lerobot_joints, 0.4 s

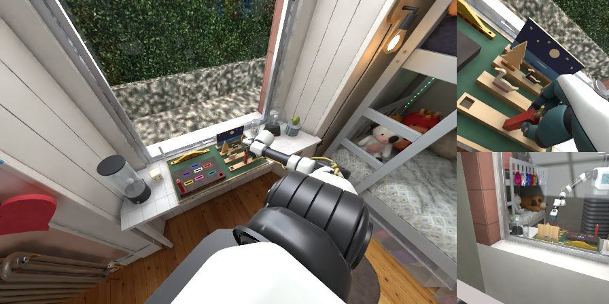R joints -15 53 85 39 -37 25, 372 -577 850, 0 1 -100, 94 -35 0, 5, tips 15 31 124, 16 60 125, 6 44 72, -10 40 64, -21 40 58. Torso joints 444. Base. Head -47 49. Camera 43 -64 1549, 45 -48 -75, -73 -68 0
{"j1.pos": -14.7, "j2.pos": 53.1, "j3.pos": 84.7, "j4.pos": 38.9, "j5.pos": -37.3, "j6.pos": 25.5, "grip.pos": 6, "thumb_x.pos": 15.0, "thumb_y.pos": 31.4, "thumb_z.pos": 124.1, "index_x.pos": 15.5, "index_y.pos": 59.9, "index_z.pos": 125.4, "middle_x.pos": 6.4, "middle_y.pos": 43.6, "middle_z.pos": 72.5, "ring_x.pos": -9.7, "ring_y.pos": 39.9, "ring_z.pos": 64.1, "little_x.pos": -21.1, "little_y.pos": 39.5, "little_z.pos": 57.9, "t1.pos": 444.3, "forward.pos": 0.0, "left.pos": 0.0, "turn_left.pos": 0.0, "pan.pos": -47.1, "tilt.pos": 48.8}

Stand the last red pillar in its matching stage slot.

{"j1.pos": -15.9, "j2.pos": 54.8, "j3.pos": 86.2, "j4.pos": 39.0, "j5.pos": -37.4, "j6.pos": 27.4, "grip.pos": 0, "thumb_x.pos": 15.9, "thumb_y.pos": 43.3, "thumb_z.pos": 120.7, "index_x.pos": 17.5, "index_y.pos": 49.3, "index_z.pos": 121.6, "middle_x.pos": 6.5, "middle_y.pos": 43.7, "middle_z.pos": 68.5, "ring_x.pos": -9.6, "ring_y.pos": 39.8, "ring_z.pos": 60.3, "little_x.pos": -20.3, "little_y.pos": 39.5, "little_z.pos": 54.4, "t1.pos": 444.3, "forward.pos": 0.0, "left.pos": -0.2, "turn_left.pos": 0.0, "pan.pos": -47.0, "tilt.pos": 48.8}
